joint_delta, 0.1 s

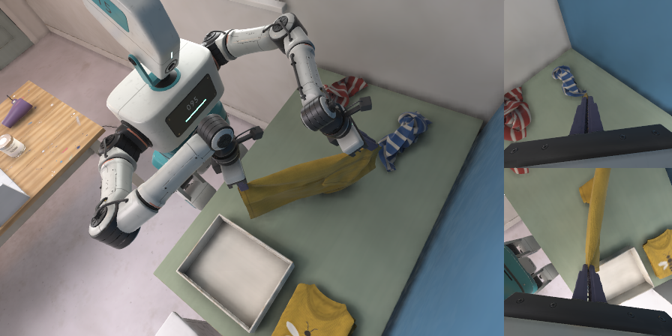R joints 111 32 -84 103 -68 102 23, 403 -114 257, 0 0 -100, 78 -63 0, 3. L joints 113 9 -108 61 81 -94 -83, 648 173 258, 38 45 -81, 77 -64 1, 3. Torso joints 300. Base. Camera 770 -321 1004, -43 30 -85, 80 57 -20

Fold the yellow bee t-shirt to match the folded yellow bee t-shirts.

R548488472446526510396499 L526509502498518447531497 B500500500
